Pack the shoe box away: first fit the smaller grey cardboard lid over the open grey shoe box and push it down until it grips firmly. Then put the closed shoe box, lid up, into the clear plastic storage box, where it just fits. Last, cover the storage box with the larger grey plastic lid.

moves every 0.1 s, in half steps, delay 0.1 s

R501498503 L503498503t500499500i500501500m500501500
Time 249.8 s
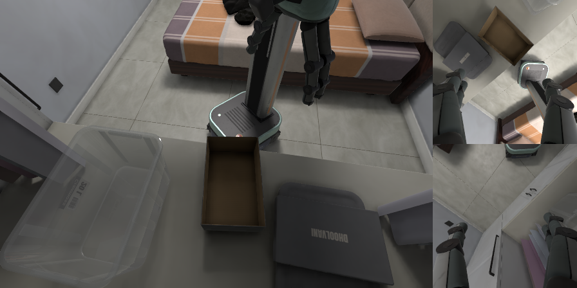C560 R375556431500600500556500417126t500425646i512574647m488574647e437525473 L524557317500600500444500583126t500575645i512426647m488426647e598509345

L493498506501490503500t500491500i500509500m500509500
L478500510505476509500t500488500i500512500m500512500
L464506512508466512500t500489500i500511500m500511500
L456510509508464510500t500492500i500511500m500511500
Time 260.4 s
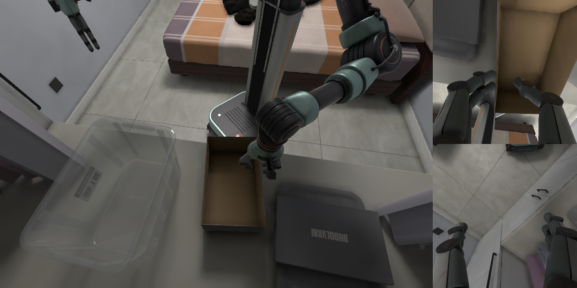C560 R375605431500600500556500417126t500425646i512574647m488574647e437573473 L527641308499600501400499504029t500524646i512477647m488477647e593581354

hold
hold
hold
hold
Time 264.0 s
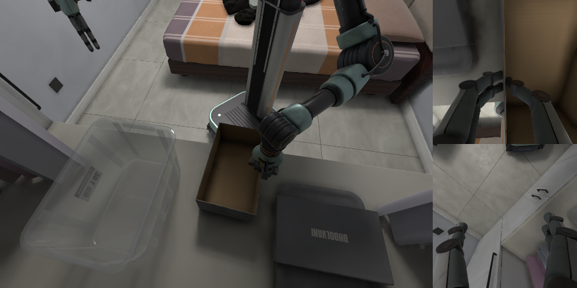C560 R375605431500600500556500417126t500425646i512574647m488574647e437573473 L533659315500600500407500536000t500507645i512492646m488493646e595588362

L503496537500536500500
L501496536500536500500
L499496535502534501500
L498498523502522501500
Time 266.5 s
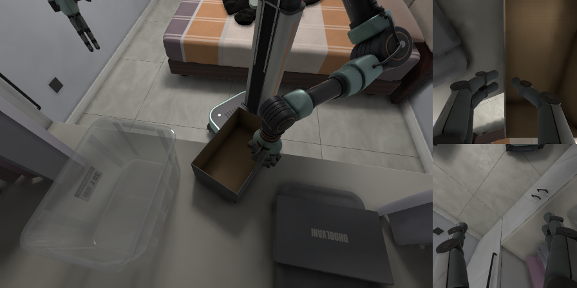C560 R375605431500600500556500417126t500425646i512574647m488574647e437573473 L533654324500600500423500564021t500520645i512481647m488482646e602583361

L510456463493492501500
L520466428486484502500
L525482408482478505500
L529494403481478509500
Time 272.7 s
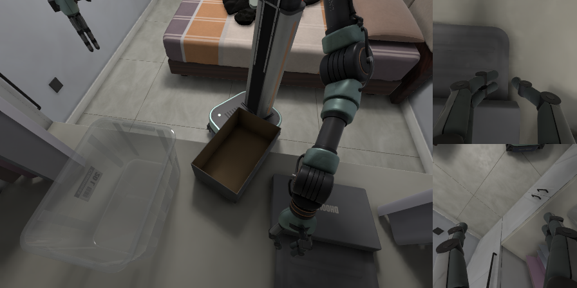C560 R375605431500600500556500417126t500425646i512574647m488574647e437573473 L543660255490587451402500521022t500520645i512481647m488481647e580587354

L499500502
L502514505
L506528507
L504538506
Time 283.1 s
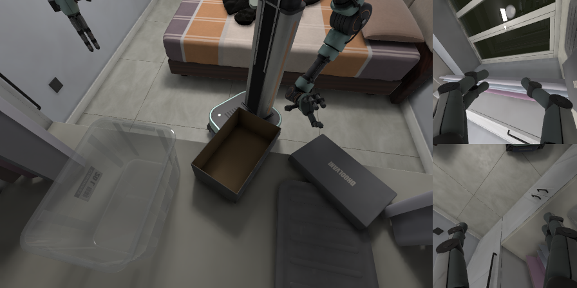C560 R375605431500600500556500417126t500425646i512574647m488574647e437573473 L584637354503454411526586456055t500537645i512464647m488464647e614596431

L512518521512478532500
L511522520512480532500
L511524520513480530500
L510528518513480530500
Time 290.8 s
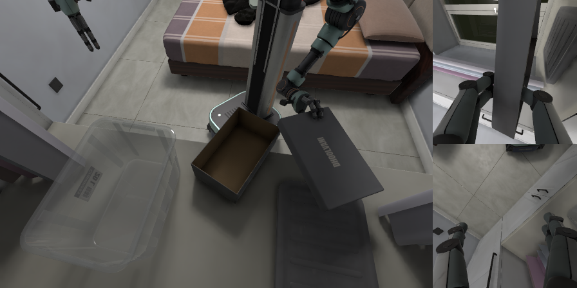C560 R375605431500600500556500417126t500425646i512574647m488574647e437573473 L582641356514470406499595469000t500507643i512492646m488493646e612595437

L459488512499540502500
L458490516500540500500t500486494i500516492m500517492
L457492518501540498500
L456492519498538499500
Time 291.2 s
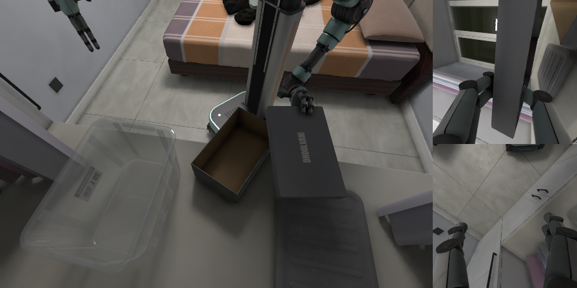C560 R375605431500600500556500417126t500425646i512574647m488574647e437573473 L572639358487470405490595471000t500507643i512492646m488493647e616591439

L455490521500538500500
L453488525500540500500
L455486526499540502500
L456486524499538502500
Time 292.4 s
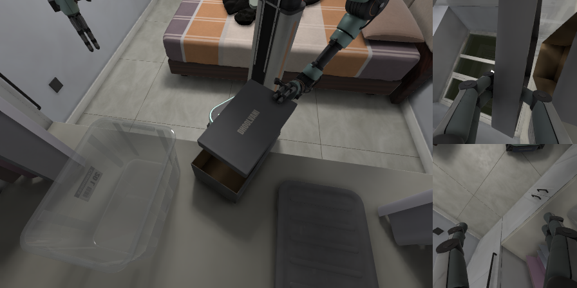C560 R375605431500600500556500417126t500425646i512574647m488574647e437573473 L549634369434470431474595484000t500506644i512492646m488493647e624585433

L500500500
L501512498499496502500
L502528496497492501500
L503534499
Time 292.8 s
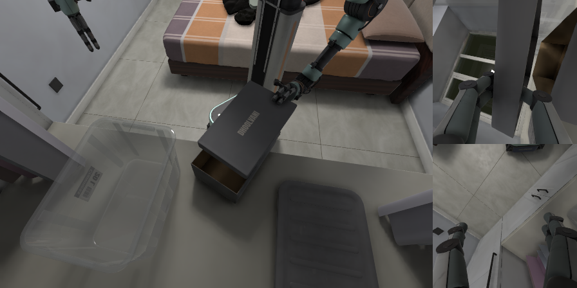C560 R375605431500600500556500417126t500425646i512574647m488574647e437573473 L549635368435470430474595483000t500506644i512492646m488493647e623586433

L504534502
L505534504
L506534505
L506530507
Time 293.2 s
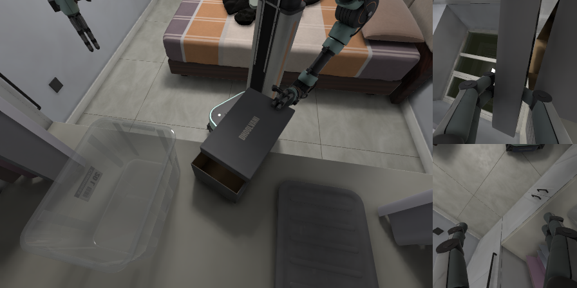C560 R375605431500600500556500417126t500425646i512574647m488574647e437573473 L550643369436469429475595481000t500507644i512493646m488493647e618591434

L505528504502500501500
L503524503
L501520503
L498512505499502502500
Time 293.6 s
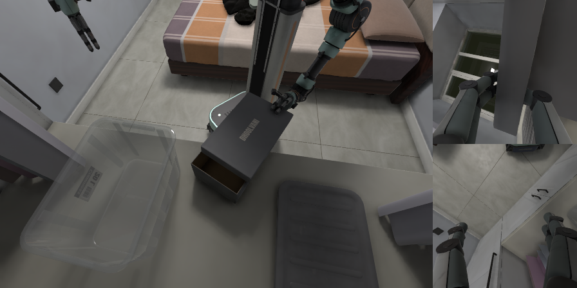C560 R375605431500600500556500417126t500425646i512574647m488574647e437573473 L550649369436469429475595482000t500507644i512493646m488493647e615595433

L495504506
L492500507500500500500
L492500507
L495504506499500497500
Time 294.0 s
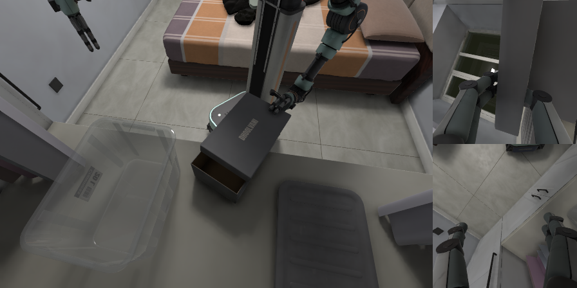C560 R375605431500600500556500417126t500425646i512574647m488574647e437573473 L549650370437469429474595482000t500507644i512493646m488493647e613596433

L498506505498500495500
L498508504496500494500
L499508502
L500510500497500497500
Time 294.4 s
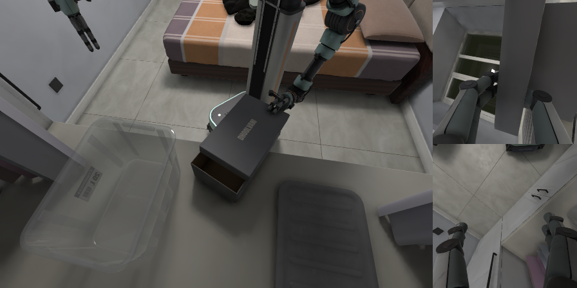C560 R375605431500600500556500417126t500425646i512574647m488574647e437573473 L548651371436469430477595480000t500507644i512493646m488493647e612597434

L502512501498500495500
L502512501496500494500
L502512501498500495500
L502508501
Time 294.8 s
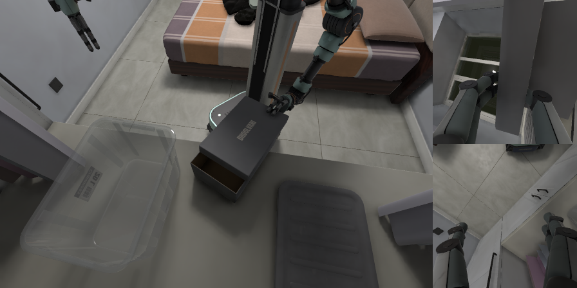C560 R375605431500600500556500417126t500425646i512574647m488574647e437573473 L548654371435469431479595477000t500507644i512493646m488493647e610599433

L501504503501500498500
hold
L502500501
Lt500490496i500514493m500515493
Lt500496499i500505498m500506498
Lt500501500i500499500m500499500
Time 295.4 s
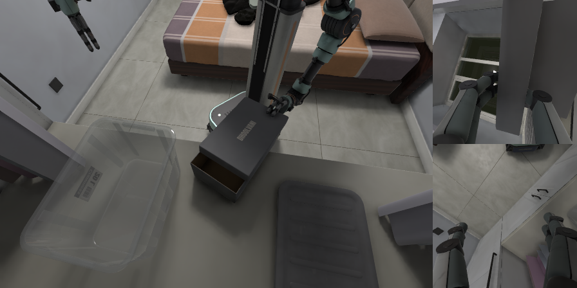C560 R375605431500600500556500417126t500425646i512574647m488574647e437573473 L548655371435469431479595476000t500507644i512492646m488492647e609600432

Lt500502500i500498500m500498500
Lt500503500i500497500m500497500
L501498503501500498500t500504500i500496500m500496500
Lt500513500i500489500m500488499
Lt500520501i500482500m500481499
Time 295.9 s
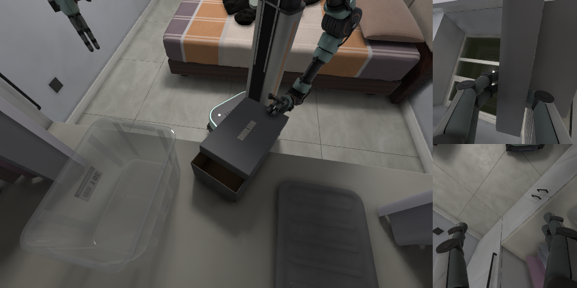C560 R375605431500600500556500417126t500425646i512574647m488574647e437573473 L548655371435470431480595477004t500511644i512489646m488489647e609599432

Lt500524501i500478500m500477499
Lt500516501m500483500
Lt500509500i500490500
hold
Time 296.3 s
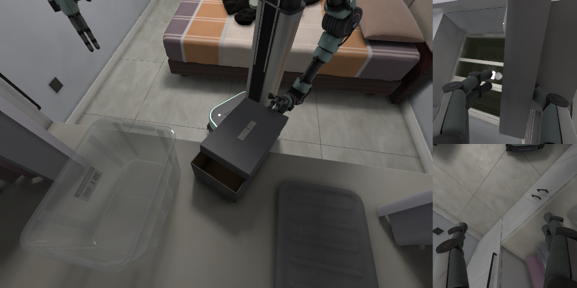C560 R375605431500600500556500417126t500425646i512574647m488574647e437573473 L548655371434470431481595477048t500534646i512468646m488468646e610599433

hold
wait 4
L502502501503500497500
L504506502507500494500
L505508504510500493500
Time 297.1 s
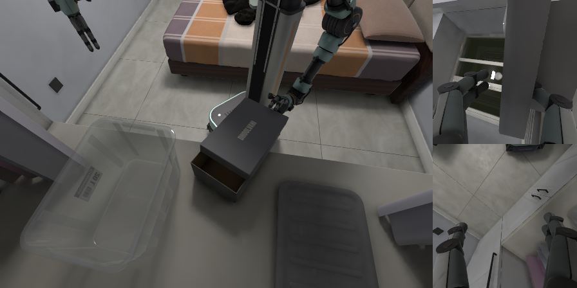C560 R375605431500600500556500417126t500425646i512574647m488574647e437573473 L548655371434471430481596478055t500537645i512465646m488464647e610599433

L505508504510500493500
L505510504510500493500
L503508503510500493500
L504508506510500493500
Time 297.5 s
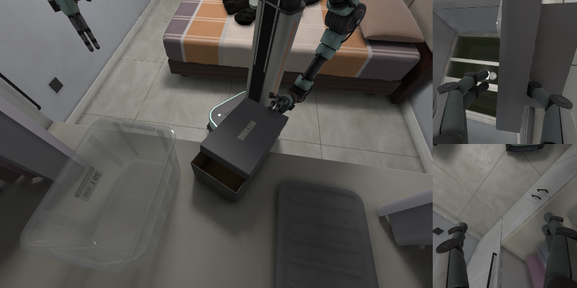C560 R375605431500600500556500417126t500425646i512574647m488574647e437573473 L549657372433479429486598484055t500537645i512465646m488464647e612597434

L508508510508502493500
L518504524
L528500539
L533498548
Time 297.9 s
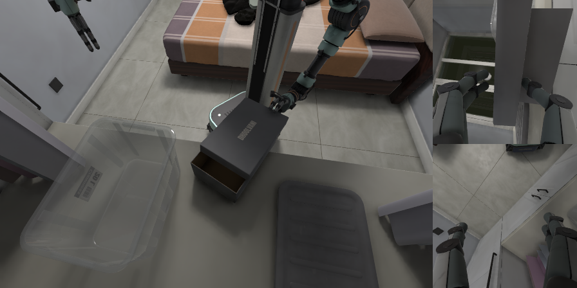C560 R375605431500600500556500417126t500425646i512574647m488574647e437573473 L550659374432486428490599490055t500537645i512465646m488464647e614594436

L529496546
L509482537
L487468529
L472460527
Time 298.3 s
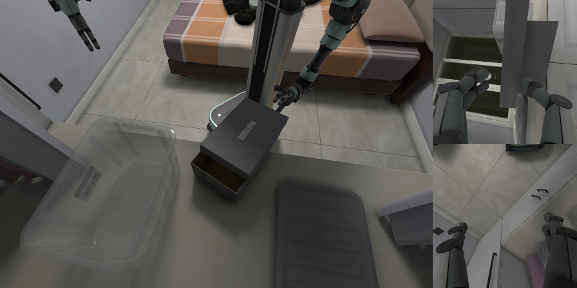C560 R375605431500600500556500417126t500425646i512574647m488574647e437573473 L555658383432486428490599490055t500537645i512465646m488464647e615591441

L471460524500500500500
L482472516
L492486507
hold
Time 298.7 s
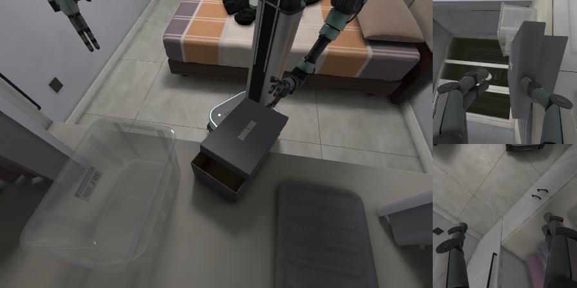C560 R374605431500600500556500417126t500425646i512574647m488574647e437573473 L550650387432486428490599490055t500537645i512465646m488464647e617586448

hold
L489500482
L476500465
L469498457
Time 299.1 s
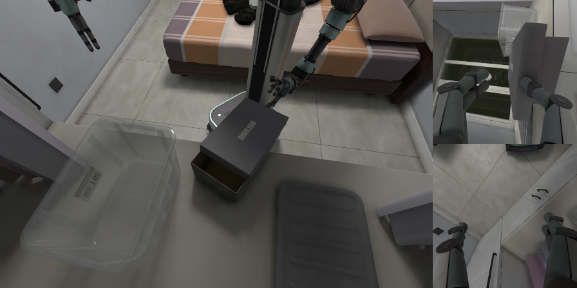C560 R375605431500600500556500417126t500425646i512574647m488574647e437573473 L549650386432486428490599490055t500537645i512465646m488464647e617586447

L469498457
L474498462
L477498468
L484500477
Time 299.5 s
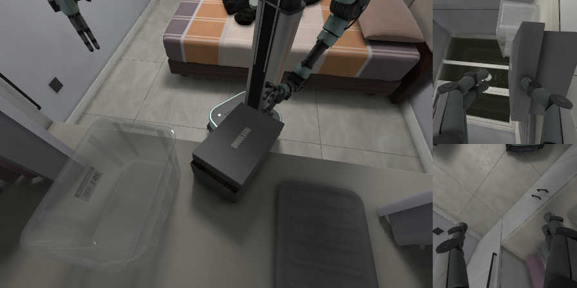C560 R375605431500600500556500417126t500425646i512574647m488574647e437573473 L542650377432486428490599490055t500537645i512465646m488464647e616590442

L486500483
L489498486
L493498490
L503498503
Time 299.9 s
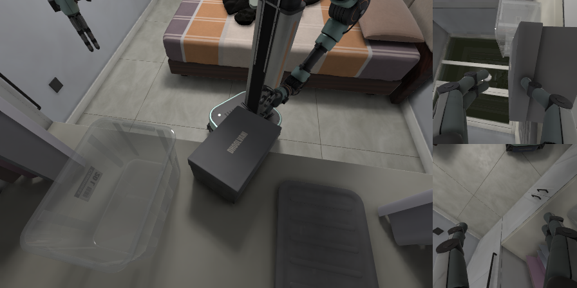C560 R375605431500600500556500417126t500425646i512574647m488574647e437573473 L539650373432486428490599490055t500537645i512465646m488464647e615592440

L513500515
L513500515
hold
L501498503
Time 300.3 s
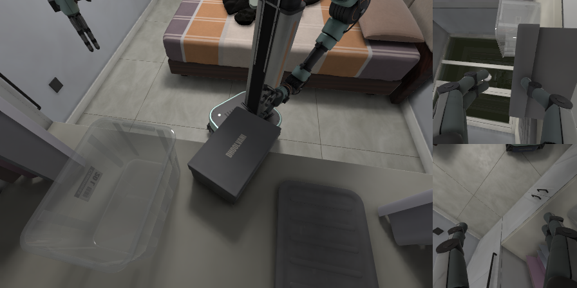C560 R375605431500600500556500417126t500425646i512574647m488574647e437573473 L540650374432486428490599490055t500537645i512465646m488464647e615591441

hold
L500492500
L499456497503506499500
L494420489504514495500
L473420463505516494500
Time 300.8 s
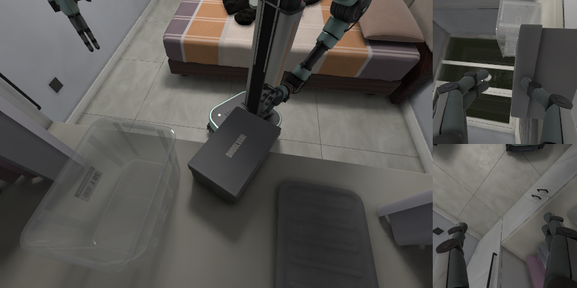C560 R374605431500600500556500417126t500425646i512574647m488574647e437573473 L540647374431487429490599491055t500537645i512465646m488464647e617589441

L450440437504516495500
L433460421504514495500
L428472417505514494500
L430480417505512494500
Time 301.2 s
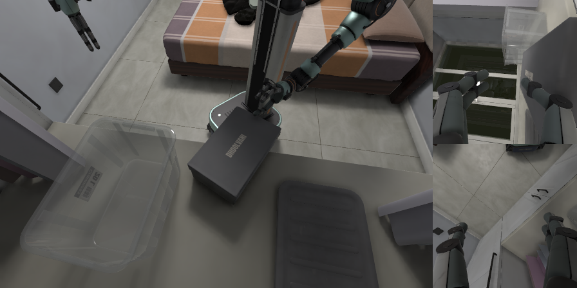C560 R375605431500600500556500417126t500425646i512574647m488574647e437573473 L531634363423492437494600495055t500537645i512465646m488464647e627584426

L430484417506514492500
L431488416508514488500
L430492413508514486500
L429492415508512486500
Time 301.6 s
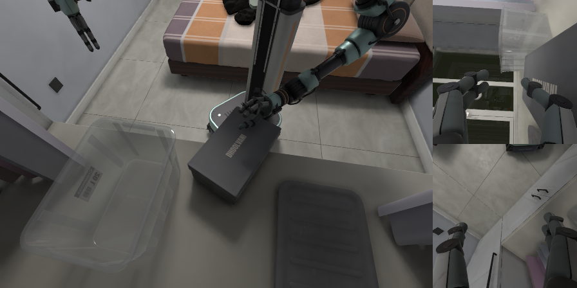C560 R375605431500600500556500417126t500425646i512574647m488574647e437573473 L516632346416500445500600500055t500537645i512465646m488464647e625586403

L433494421508510486500
L458512452506506492500
L485534484502502496500
L501540503
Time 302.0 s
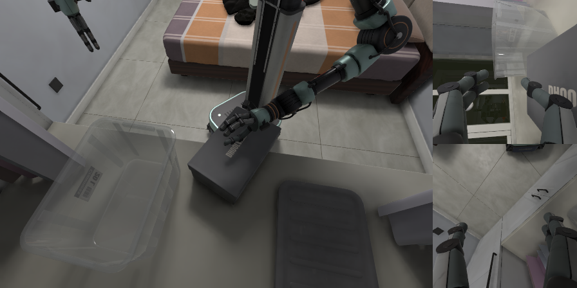C560 R374605431500600500556500417126t500425646i512574647m488574647e437573473 L503632330413510452508600505055t500537645i512465646m488464647e618588388

L502530505
L501520503
L500516500
L502520501t500502500
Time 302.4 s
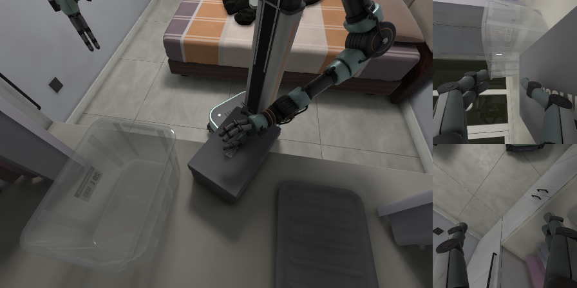C560 R375605431500600500556500417126t500425646i512574647m488574647e437573473 L503638331413510452509600505054t500535645i512465646m488464647e614594392

L500522500
L501520498t500506500
Lt500509500
R497502497 Lt500511500
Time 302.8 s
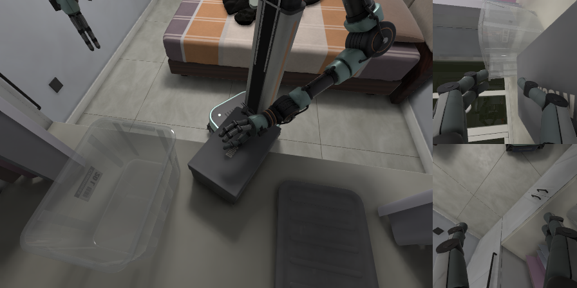C560 R375604432500600500556500417126t500425646i512574647m488574647e437573473 L503639331412513454512599505049t500530646i512465646m488464647e614594392

Lt500511499
Lt500512499
L504518495t500513499
L504520495t500514499
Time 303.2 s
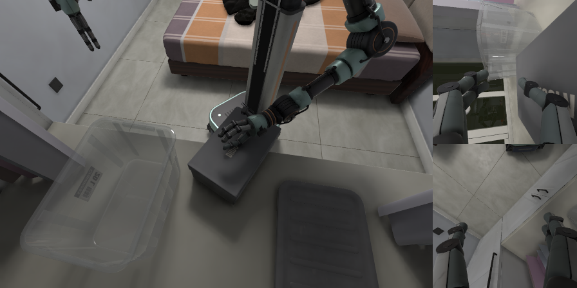C560 R375605432500600500556500417126t500425646i512574647m488574647e437573473 L502639331412514454514599505050t500532646i512465646m488464647e615593391

L504522495t500514498
R497500497 Lt500515498
Lt500515498
Lt500515498
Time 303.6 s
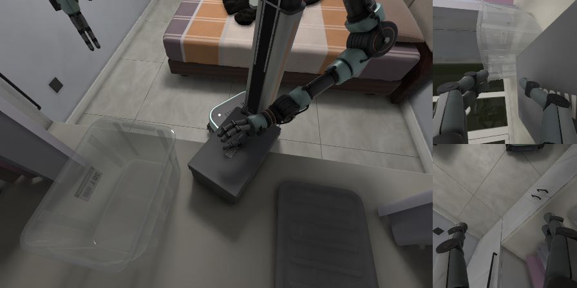C560 R375604432500600500556500417126t500425646i512574647m488574647e437573473 L502639331412515455514599504052t500534646i512465646m488464647e614593391

Lt500516498i500499500m500499500
L508508497t500526496i500490500m500490500
L507490499t500537494i500482500m500482500
L505474502t500546491i500475500m500476500
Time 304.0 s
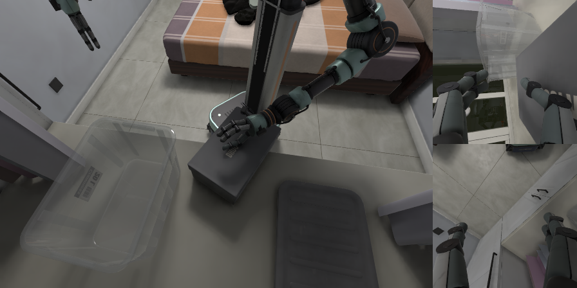C560 R375604432500600500556500417126t500425646i512574647m488574647e437573473 L501639331412515455515599504059t500538645i512463646m488462647e614593390

L510462511t500547486i500473500m500473500
L528454535497496516500t500537489i500478500m500478500
L547456561495500520500t500522492i500486499m500486499
R502498505 L558468579495502520500t500509497
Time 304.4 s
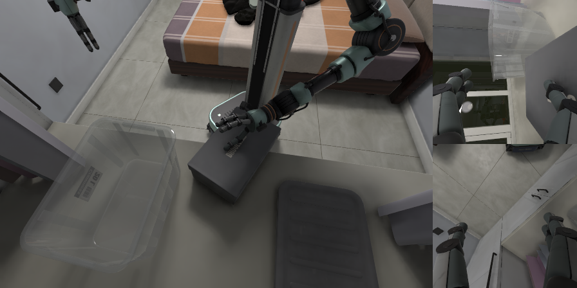C560 R374605431500600500556500417126t500425646i512574647m488574647e437573473 L502632333412509453508600504126t500580640i512432647m488432647e618589389

L560472585494504517500t500501499
R498500504 L561480583495504515500t500490507
L562488581495504515500t500487508
L564494582493502515500t500488507
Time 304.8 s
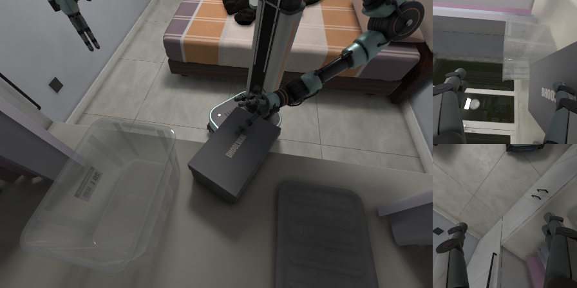C560 R375605431500600500556500417126t500425646i512574647m488574647e437573473 L514626349411497454496600501126t500587638i512426646m488426647e627581397

L563498584493502515500
L557502583493502516500
L552504588493500516500
L549514586494498513500
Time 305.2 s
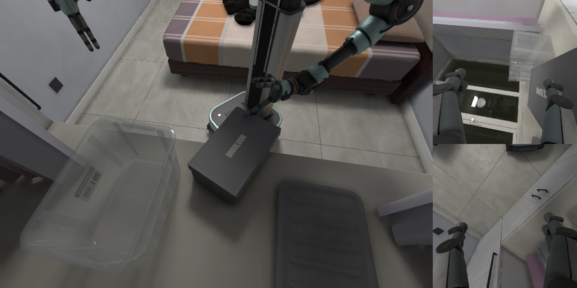C560 R375605431500600500556500417126t500425646i512574647m488574647e437573473 L527625366412486455486599496126t500576645i512426646m488426646e631578414

L551528581497498507500
L550546549502496496500
L551562513507494481500
R503498499 L549566480511494472500
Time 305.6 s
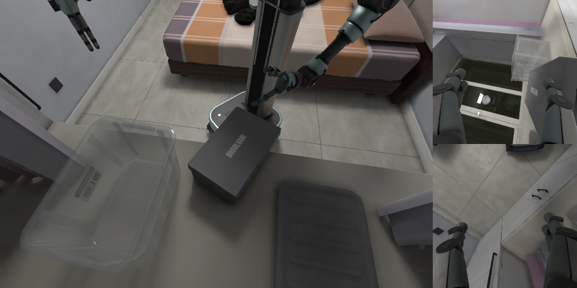C560 R374605431500600500556500417126t500425646i512574647m488574647e437573473 L538631381414481453482598494126t500575645i512426646m488426646e629578431

L545564468512496468500
L530566463508498477500
L510568465502498490500
L494572464
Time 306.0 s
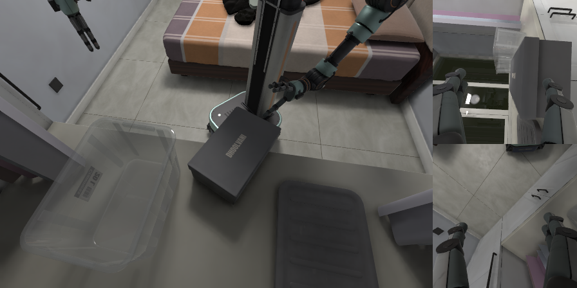C560 R375605431500600500556500417126t500425646i512574647m488574647e437573473 L546645375413501450500600501126t500575645i512426646m488426646e632576425

L491568467
L495548478
hold
hold
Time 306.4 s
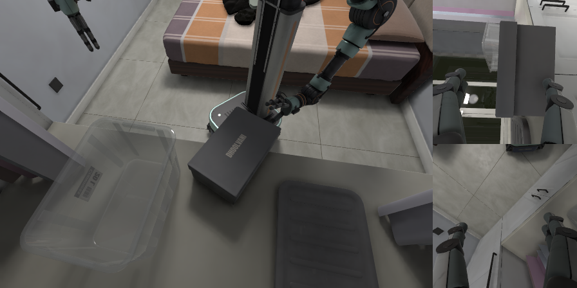C560 R375605431500600500556500417126t500425646i512574647m488574647e437573473 L545658369413501450501600501126t500575645i512426646m488426646e624588422

hold
hold
L500500500
R502508501e500508500 L500508500e501508498
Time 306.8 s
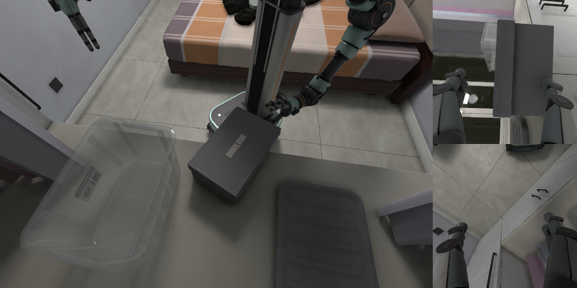C560 R375605431500600500556500417126t500425646i512574647m488574647e437573473 L545659369414501450501600501126t500575645i512426646m488426646e624588423

R502522501e500524500 L502522501e501522498
R501538503e500538500 L502536501e500538500
R501542503e500544500 L502542501e500544500
R501538503e498540499 L499538502e503540499
